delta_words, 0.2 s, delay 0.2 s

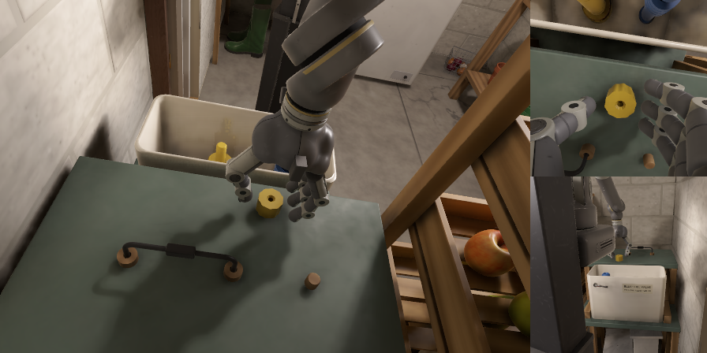R 90 449 334, -4 100 0, 100 4 3, 61, tips 0 -43 175, 30 41 178, 0 41 178, -30 41 178. Camera 1392, 13 76 63, 98 -17 0

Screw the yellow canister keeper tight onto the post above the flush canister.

R right 1 down 15 away 1 tipaway 0 close 36t500515500i500484500m500484500r500486500
